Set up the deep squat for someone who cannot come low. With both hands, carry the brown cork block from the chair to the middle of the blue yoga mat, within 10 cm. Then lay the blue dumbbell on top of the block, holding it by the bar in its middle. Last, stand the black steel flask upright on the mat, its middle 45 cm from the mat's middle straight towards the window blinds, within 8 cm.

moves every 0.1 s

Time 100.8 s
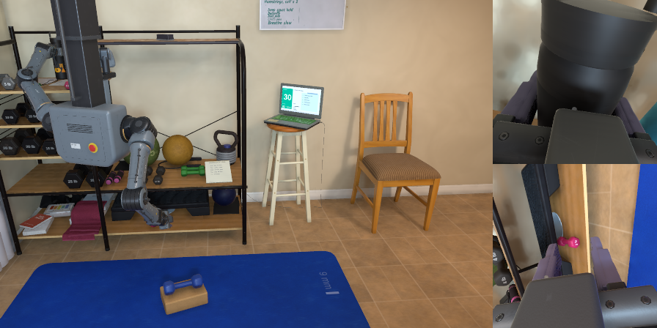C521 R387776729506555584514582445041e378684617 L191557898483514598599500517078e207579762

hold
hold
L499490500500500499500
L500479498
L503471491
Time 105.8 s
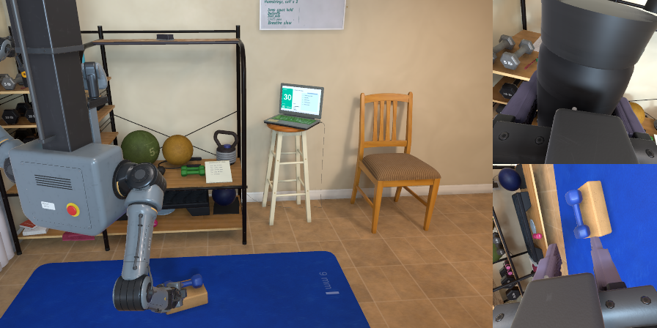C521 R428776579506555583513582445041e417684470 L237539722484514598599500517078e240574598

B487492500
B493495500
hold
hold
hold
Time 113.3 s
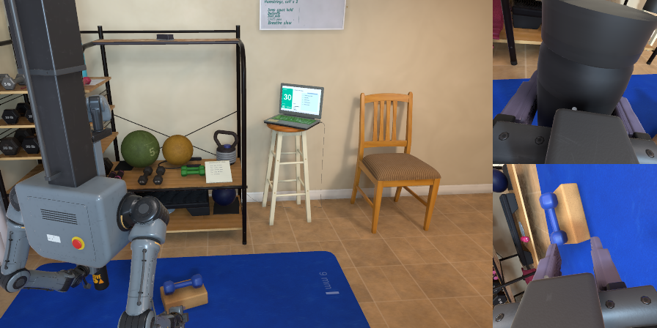C521 R429804577506555583513582445041e418711465 L306799670525513596597500475078e273733551

L495541483
L496535487
L497525493
L498517497
L499514499
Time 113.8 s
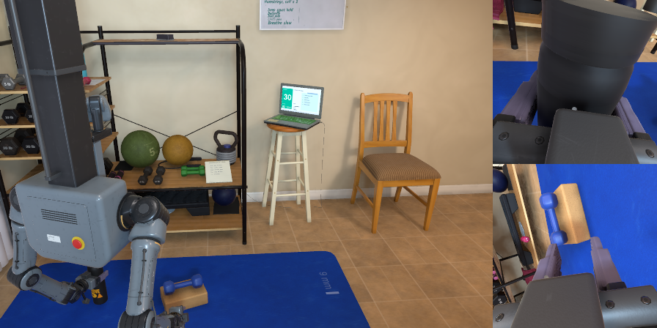C521 R429804577506555583513582445041e418711465 L305815665525514596597500475078e281736557

L499514499
L500514500
L500512501
L500507501
hold
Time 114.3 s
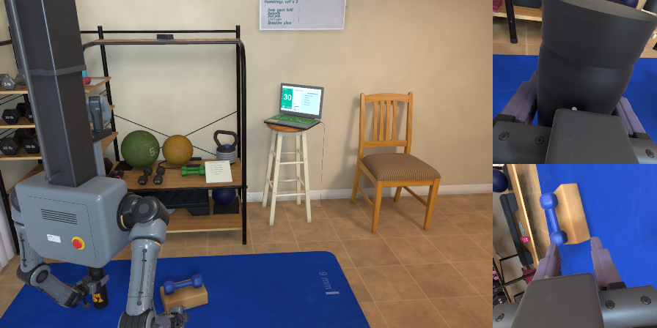C521 R429804577506555583513582445041e418711465 L305821664525514596597500475078e286737563

hold
hold
L500501501500500500516
hold
hold
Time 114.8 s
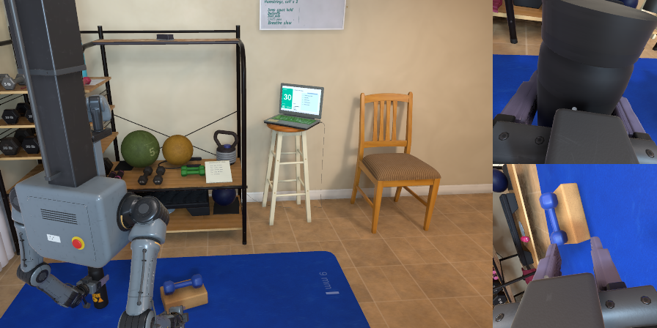C521 R429804577506555583513582445041e418711465 L305821665525514596597499475078e286737564

hold
hold
hold
L499500497
L497499488
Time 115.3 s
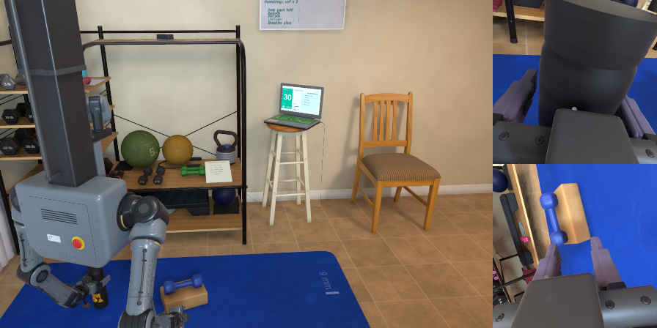C521 R429804577506555584513582445041e418712465 L305821664525514596597499475094e286737563

L493498477
L491498469
L490497465
L491494465
L491491467
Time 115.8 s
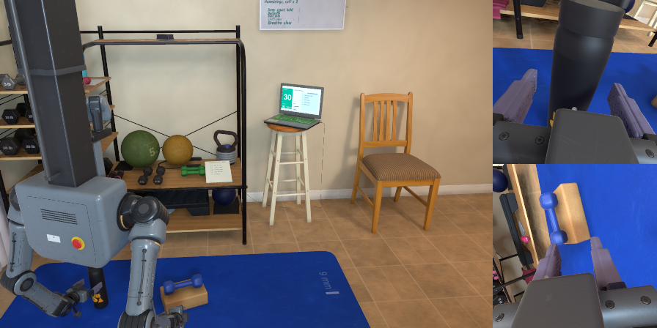C521 R429804577506555583513582445041e418712465 L300818646525514596597499475094e280735548

L491483467
L491477467
L492479473
L495485482
L499492492
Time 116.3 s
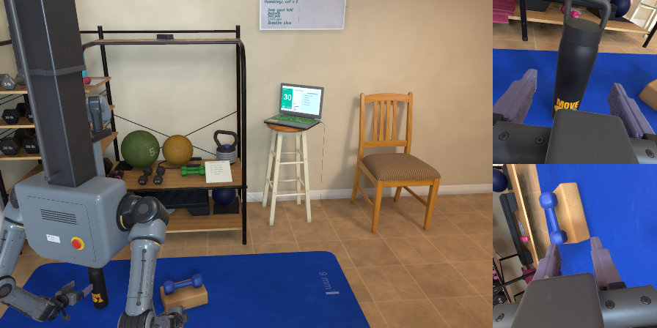C521 R428804577506555583513582445041e418712465 L296809632525515596597499475094e272727530

hold
hold
hold
L499500499
hold
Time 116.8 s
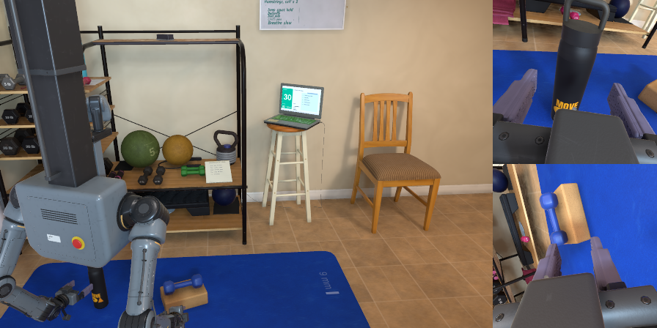C521 R429804577506555583513582445041e418711465 L296809632525514596597500475094e272726530

L499500499
L500500499
hold
hold
hold
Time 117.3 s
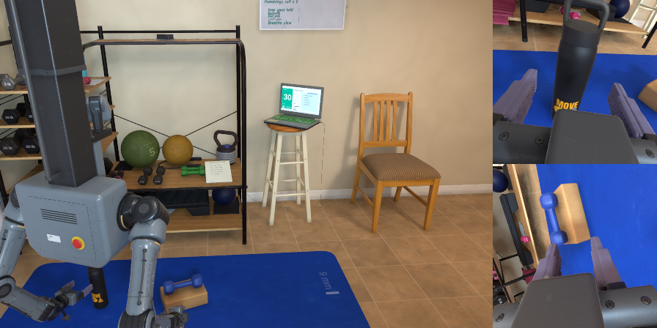C521 R429804577506555584513582445041e418711465 L296809632525514596597500475094e272726530

hold
hold
hold
hold
hold
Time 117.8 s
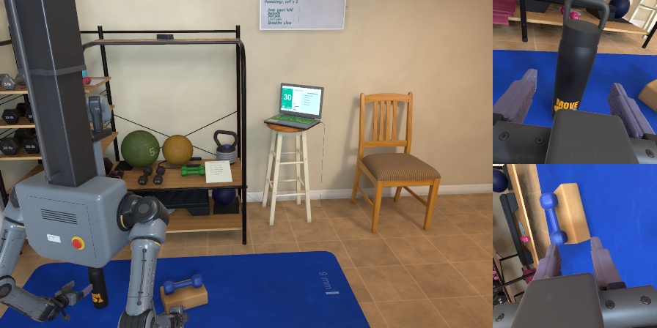C521 R429804577506555583513582445041e418711465 L296809631525514596597500475094e272726530

done
